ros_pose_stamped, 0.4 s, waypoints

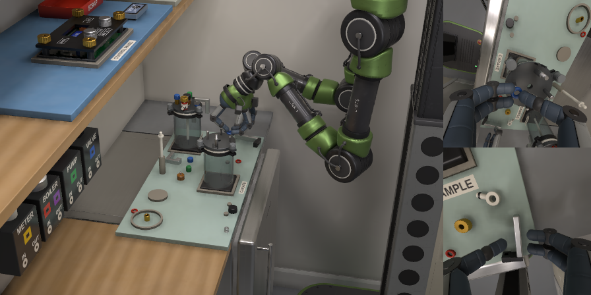R 462 -205 51, 0 0 -100, -20 -98 0, 28, tips 0 -23 129, 12 22 130, -12 22 130. L 455 98 200, 15 3 -99, 97 21 15, 5, tips 0 11 129, 12 -11 130, -12 -12 130. Base. Camera 124 1795 1117, 18 -85 -49, -98 -21 0
right_pose: {position: {x: 0.4625, y: -0.2053, z: 0.0506}, orientation: {x: 0.995, y: -0.101, z: 0.002, w: 0.000}}
right_gripper: {position: 0.0280}
right_thumb: {thumb_x: 0.0000, thumb_y: -0.0232, thumb_z: 0.1294}
right_index: {index_x: 0.0115, index_y: 0.0221, index_z: 0.1302}
right_middle: {middle_x: -0.0115, middle_y: 0.0216, middle_z: 0.1304}
left_pose: {position: {x: 0.4552, y: 0.0982, z: 0.2003}, orientation: {x: 0.627, y: 0.775, z: 0.057, w: 0.049}}
left_gripper: {position: 0.0053}
left_thumb: {thumb_x: 0.0000, thumb_y: 0.0108, thumb_z: 0.1286}
left_index: {index_x: 0.0115, index_y: -0.0114, index_z: 0.1300}
left_middle: {middle_x: -0.0115, middle_y: -0.0118, middle_z: 0.1300}
base: {forward: 0.0000, left: 0.0000, turn_left: 0.000}

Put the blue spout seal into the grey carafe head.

right_pose: {position: {x: 0.4625, y: -0.2054, z: 0.0504}, orientation: {x: 0.995, y: -0.101, z: 0.002, w: 0.000}}
right_thumb: {thumb_x: 0.0000, thumb_y: -0.0233, thumb_z: 0.1293}
right_index: {index_x: 0.0115, index_y: 0.0222, index_z: 0.1302}
right_middle: {middle_x: -0.0115, middle_y: 0.0217, middle_z: 0.1303}
left_pose: {position: {x: 0.4555, y: 0.0987, z: 0.1980}, orientation: {x: 0.627, y: 0.775, z: 0.057, w: 0.049}}
left_gripper: {position: 0.0020}
left_thumb: {thumb_x: 0.0000, thumb_y: 0.0088, thumb_z: 0.1273}
left_index: {index_x: 0.0115, index_y: -0.0102, index_z: 0.1292}
left_middle: {middle_x: -0.0115, middle_y: -0.0106, middle_z: 0.1293}
base: {forward: -0.0001, left: 0.0001, turn_left: 0.001}
